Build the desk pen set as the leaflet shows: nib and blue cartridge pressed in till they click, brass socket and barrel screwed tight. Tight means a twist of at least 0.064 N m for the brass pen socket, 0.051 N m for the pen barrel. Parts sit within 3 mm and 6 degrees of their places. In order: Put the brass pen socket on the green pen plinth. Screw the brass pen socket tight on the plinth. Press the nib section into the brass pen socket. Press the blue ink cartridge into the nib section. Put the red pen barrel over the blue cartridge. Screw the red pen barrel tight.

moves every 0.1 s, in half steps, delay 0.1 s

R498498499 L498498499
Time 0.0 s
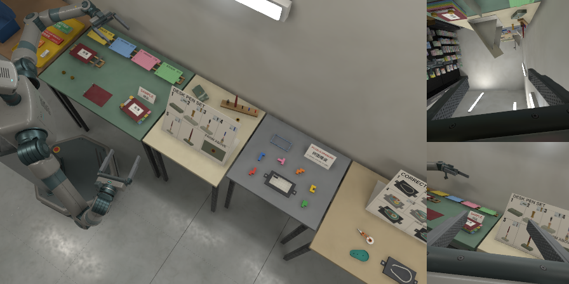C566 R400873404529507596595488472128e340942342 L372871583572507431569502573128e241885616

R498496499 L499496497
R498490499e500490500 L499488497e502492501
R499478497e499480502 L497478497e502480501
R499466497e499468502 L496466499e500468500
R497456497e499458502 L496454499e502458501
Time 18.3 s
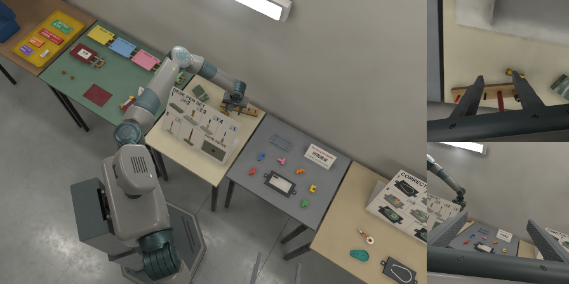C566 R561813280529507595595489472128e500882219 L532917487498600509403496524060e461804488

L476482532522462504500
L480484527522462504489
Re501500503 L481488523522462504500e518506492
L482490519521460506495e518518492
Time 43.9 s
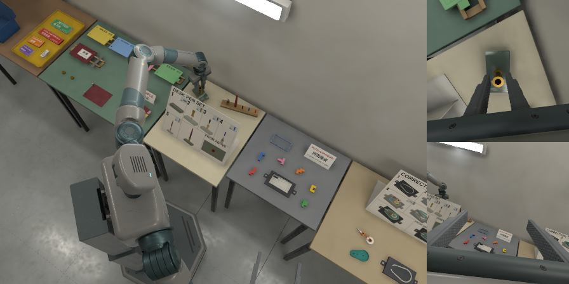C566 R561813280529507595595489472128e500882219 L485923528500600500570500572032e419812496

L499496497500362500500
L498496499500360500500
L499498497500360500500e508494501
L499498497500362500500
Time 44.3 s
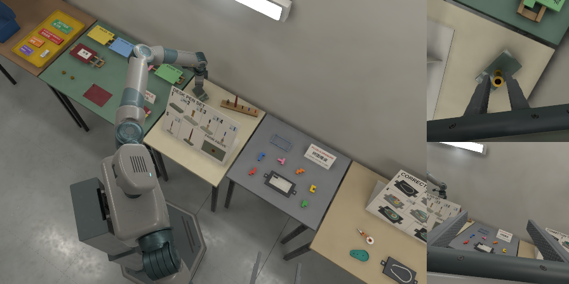C566 R561813280529507595595489472128e500882219 L485923528500600500494500600032e419812496

L501498498500362500500
L498498499500362500500
L498498499500362500500
L498496499500362500500
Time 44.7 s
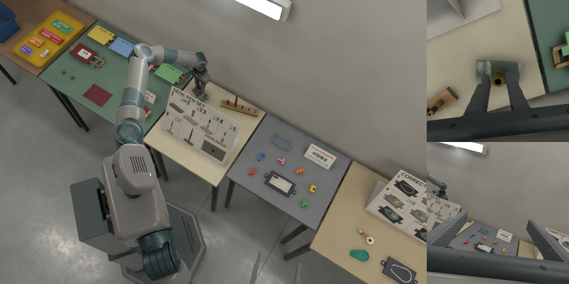C566 R561813280529507595595489472128e500882219 L485923528500600500422501562032e420811496

L499496497500360500500
L499498497499360502500
L499498497499360502500e506498500
L498498499500362500500
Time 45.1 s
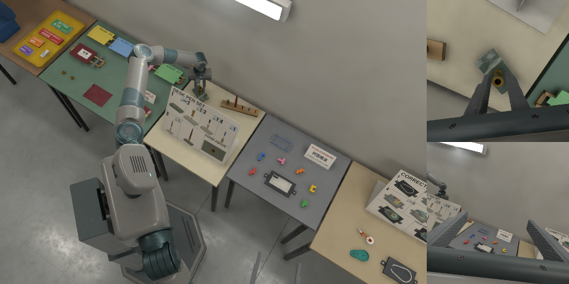C566 R561813280529507595595488472128e500882219 L485923528500600500401500484032e419811496

L498496499500370500500
L498496499500408500500
L499498497500460500468
L499498497500530500500e509496499
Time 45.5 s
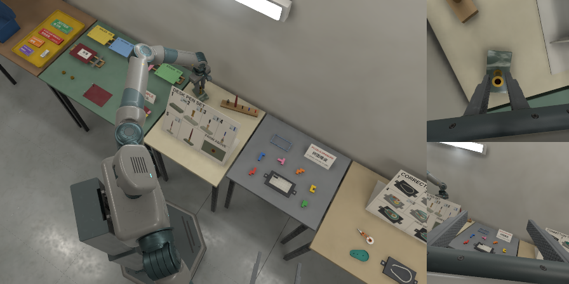C566 R561813280529507595595489472128e501882219 L485923528500600500434500425031e419811497

L499498497500586500500
L499498497500622500500
L499500497501636498500
L499500497501638498500
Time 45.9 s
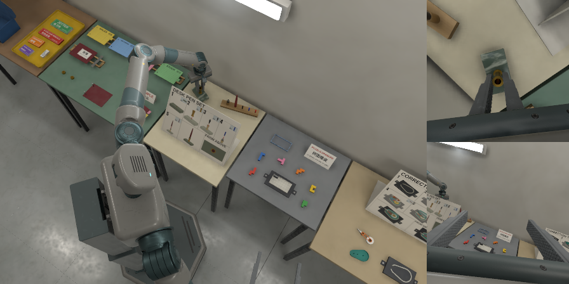C566 R561813280529507595595489472128e500882219 L485923528500600500406500465021e420811496

L499502497501638498500
L499502497501638498500e504502501
L499502497501640498500
L499502497501640498500
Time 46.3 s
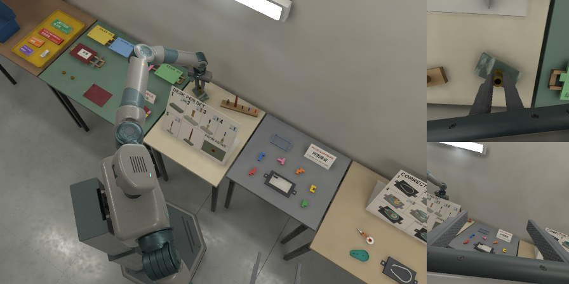C566 R561813280529507595595489472128e500882219 L485923528500600500407500536021e420812496

L499502497500638500500
L497502497500638500500
L497502497500638500500e506500500
L497502497500638500500
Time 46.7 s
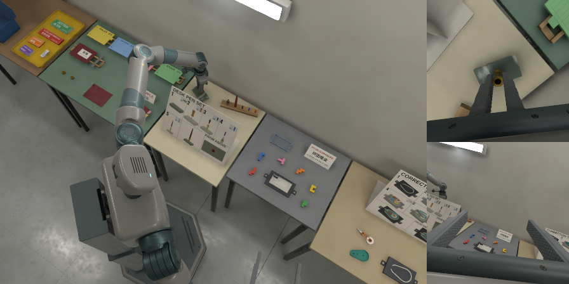C566 R561813280529507595595488472128e501882219 L485923528500600500474500597021e419812496

L499502497500638500500
L499502497500640500500
L499502497500640500500
L498502499500638500500
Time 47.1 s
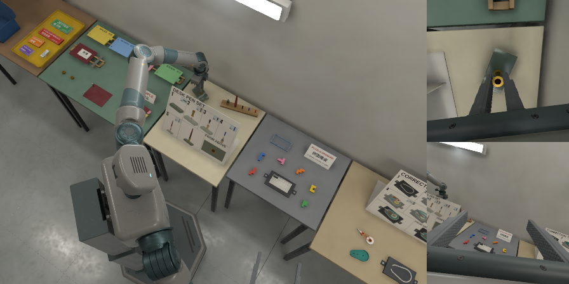C566 R561813280529507595595488472128e501882219 L485923528500600500555500584021e419812496

L498500499500638500500e504500499
L498500499501638498500
L498498499501632498500
L499498497501592498500
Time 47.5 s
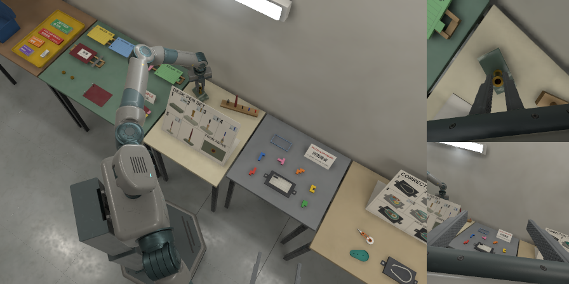C566 R561813280529507595595489472128e501882219 L485923528500600500599500516021e419812496

L499498497500548500500
hold
hold
hold
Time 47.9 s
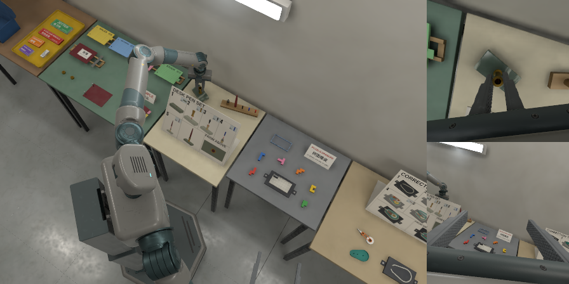C566 R561813280529507595595489472128e501882219 L485923528500600500599500486021e419813496

hold
L498498499500454500511
L498498499500408500500
L498498499500374500500e504496499
L499498497500364500500
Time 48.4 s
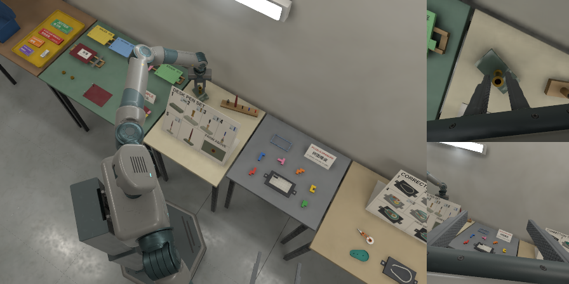C566 R561813280529507595595489472128e501882219 L485923528500600500600500508032e419813496

L499496497500362500500
L501496498501362498500
L499496497500362500500
L499498497500362500500e506494500
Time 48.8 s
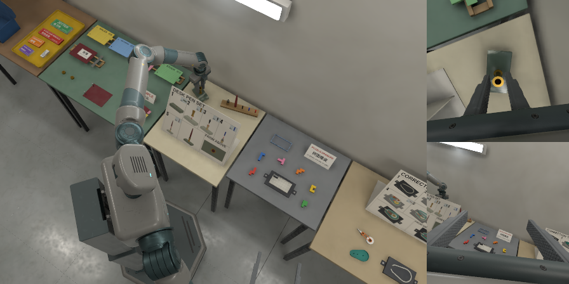C566 R561813280529507595595489472128e500882219 L485923528500600500570500572032e419812496

L498498499500360500500
L500498500500360500500
L498498499500362500500
L499498497500362500500
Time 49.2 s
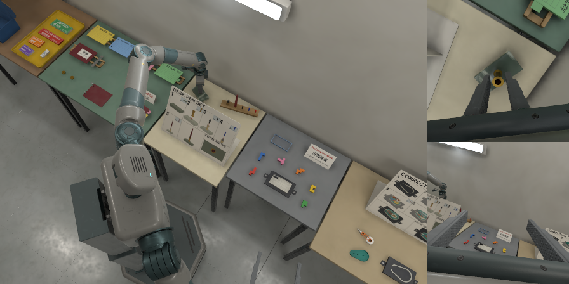C566 R561813280529507595595489472128e500882219 L485923528500600500494500600032e420812496

L499496497500362500500
L499496497500362500500
L498498499500362500500e508494501
L498498499500360500500
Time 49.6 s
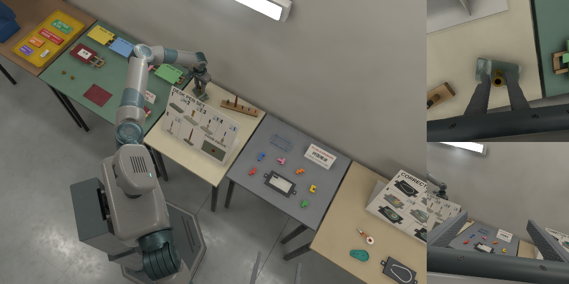C566 R561813280529507595595489472128e500882219 L485923528500600500416501554032e419812496

L498498499500360500500
L499496497500362500500
L499498497499362502500
L499498497499370502500
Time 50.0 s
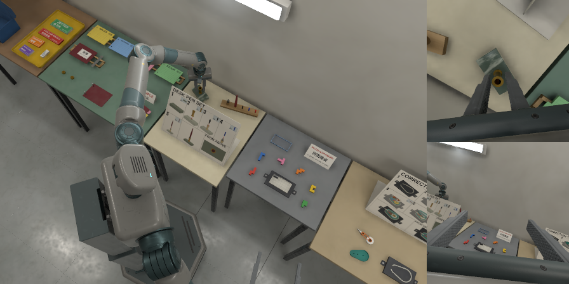C566 R561813280529507595595489472128e501882219 L485923528501600500404501474032e420811496

L499498497500408500500
L499498497500460500468
L498496499500530500500
L498498499500586500500e506500500
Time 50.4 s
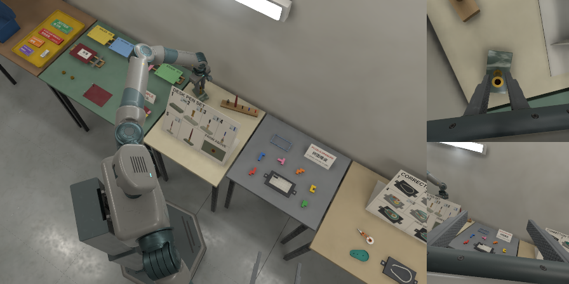C566 R561813280529507595595489472128e501882219 L485923528500600500434500425022e420811496

L498498499500622500500
L498498499501634498500
L498500499501638498500
L498500499501638498500e503498499
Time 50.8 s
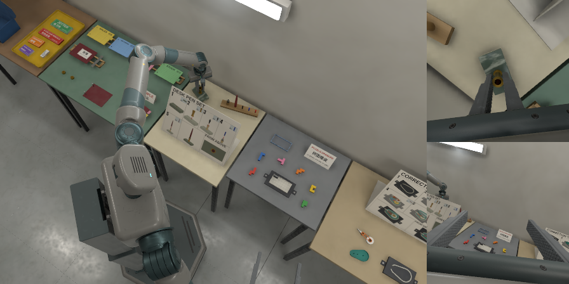C566 R561813280529507595595489472128e501882219 L485923528500600499403500475021e420811496

L498502499501638498500
L498502499501638498500
L499502497501640498500
L499502497501640498500
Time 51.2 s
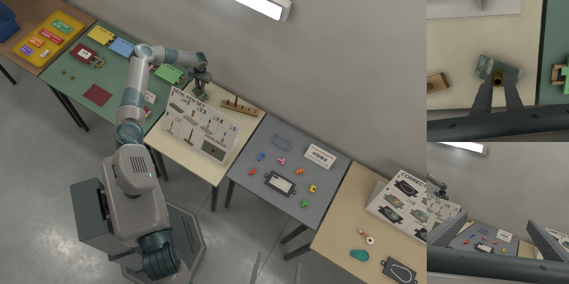C566 R561813280529507595595489472128e500882219 L485923528500600500416500555021e420811496

L499502497500640500500
L499502497498638499500
L499502497498638499500e506500500
L499502497500638500500
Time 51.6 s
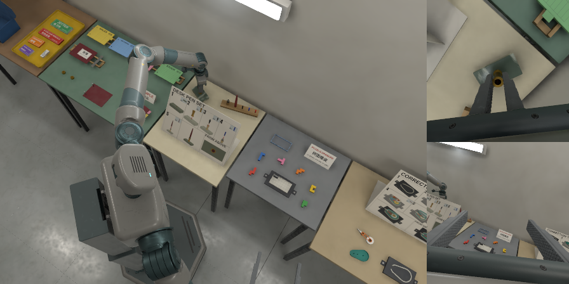C566 R561813280529507595595489472128e500882219 L485923528500600500485500599021e419812496

L499502497500640500500
L499500497500640500500
L499500497500638500500
L499498497500638500500
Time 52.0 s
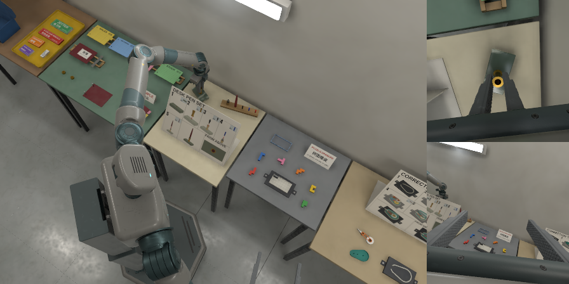C566 R561813280529507595595489472128e501882219 L485923528500600500563500578021e419812496

L499498497500638500500e504498499
L499496497500632500500
L499496497500592500500
L497496497500548500500
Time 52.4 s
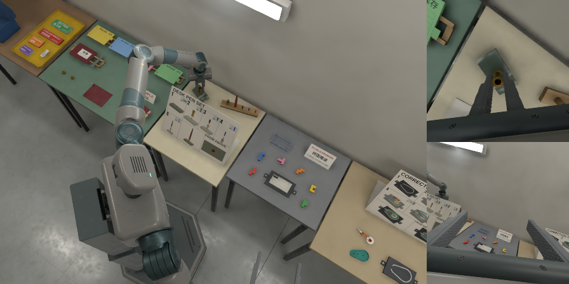C566 R561813280529507595595489472128e500882219 L485923529500600500599500516021e419812496

hold
hold
L499496497
hold
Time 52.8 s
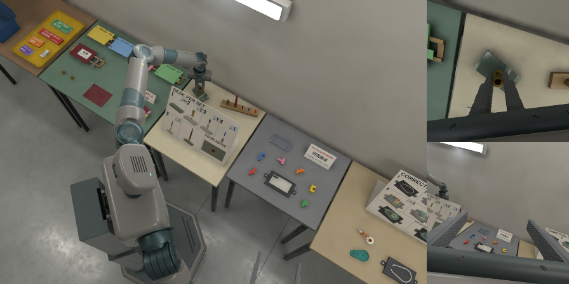C566 R561813280529507595595488472128e500882219 L485923528500600500599500485021e419812496

L499496497500476500511
L499496497500430500500
L499496497500392500500
L498498499500370500500
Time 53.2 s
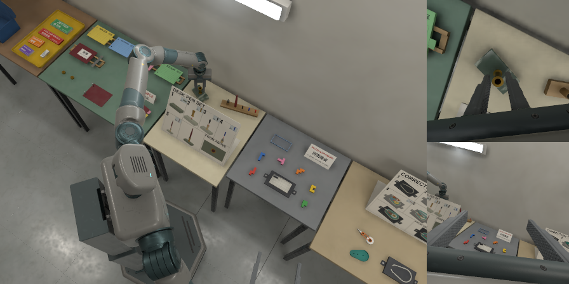C566 R561813280529507595595488472128e500882219 L485923528500600500600500509032e419812496

L498498499500364500500e508496501
L498498499500362500500
L501498498500362500500
L501498498500360500500
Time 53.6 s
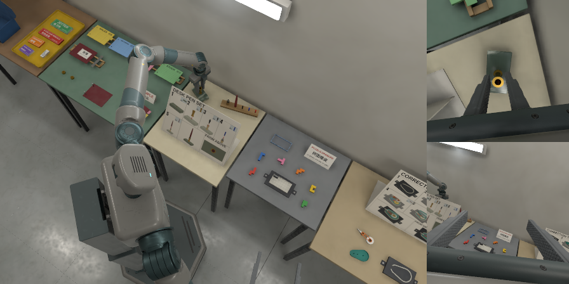C566 R561813280529507595595489472128e500882219 L485923528500600500562500578032e419812496

L499498497500360500500
L499496497500362500500
L499496497500362500500
L499496497500362500500e508494501
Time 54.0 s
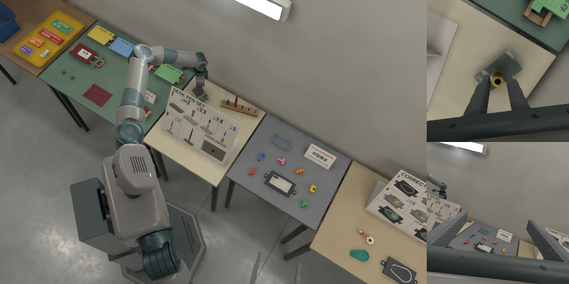C566 R561813280529507595595489472128e500882219 L485923528500600500483500599032e419812496

L498498499500360500500
L498498499500360500500
L499498497500362500500
L499498497500362500500
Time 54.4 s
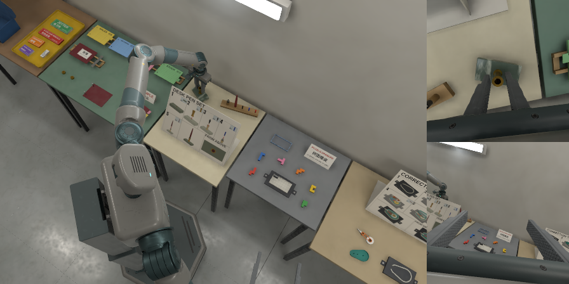C566 R561813280529507595595489472128e500882219 L485923528500600500416500554032e420811496

L499498497500362500500
L498498499500362500500
L498496499500362500500e510494502
L498496499500362500500
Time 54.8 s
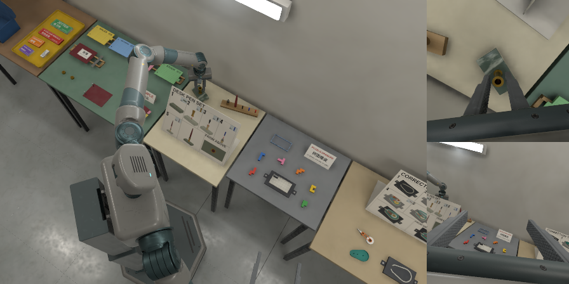C566 R561813280529507595595489472128e500882219 L485924528501600500403500474032e419812496

L499496497500386500500
L499498497500430500500
L499498497500492500468
L498498499500554500500
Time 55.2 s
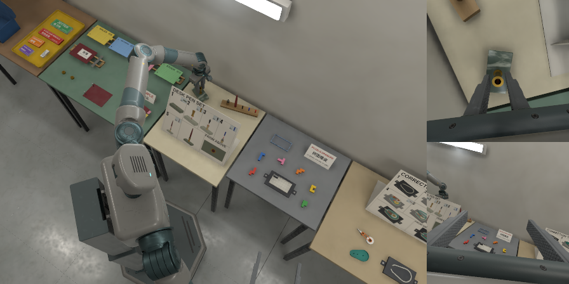C566 R561813280529507595595489472128e500882219 L485923528501600500435500424032e420811496

L498498499500598500500
L498500499500620500500
L499500497500626500500
L499502497501628498500
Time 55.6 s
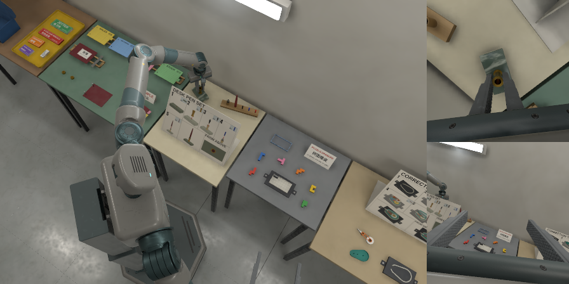C566 R561813280529507595595489472128e500882219 L485923528500600500408500461021e420811496

L499502497501628498500e504500501
L498504499501628498500
L498504499501626498500
L498506499500626500500
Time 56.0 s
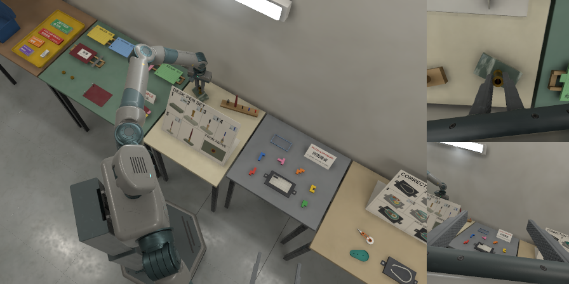C566 R561813280529507595595489472128e501882219 L485923528500600500407500536021e420812496

L498506499500626500500
L498508499501628498500
L498510499501628498500e504504499
L498510499501628498500e508504501
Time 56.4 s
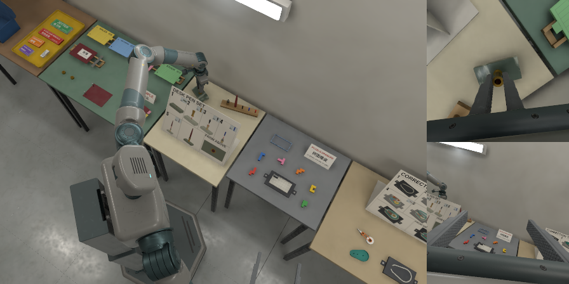C566 R561813280529507595595489472128e501882219 L485923528500600500466500594021e420812496

L498512499500626500500e507504498
L498512499500626500500e509506499
L498514499500626500500e509506499
L498514499502628501500e509504499
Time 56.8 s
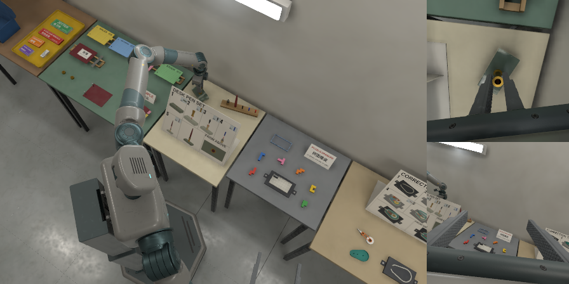C566 R561813280529507595595489472128e501882219 L485924528501600500540500592021e420812496

L498516499502622501500
L498516499500610500500
L498516499500600500500
L498514499500592500500
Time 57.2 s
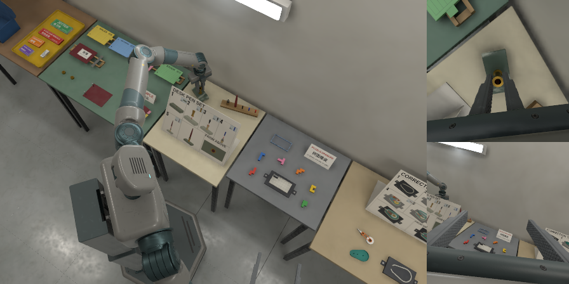C566 R561813280529507595595489472128e500882219 L485924528500600500590500544021e420812496

L498514499500586500500
L498512499500576500500
L498512499500558500500
L499512497500534500500
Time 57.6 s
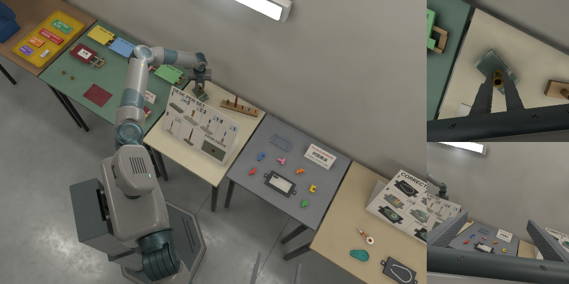C566 R561813280529507595595489472128e500882219 L485924528500600500600500496021e420813496

L499510497
hold
hold
L499500497
L499494497500502500522
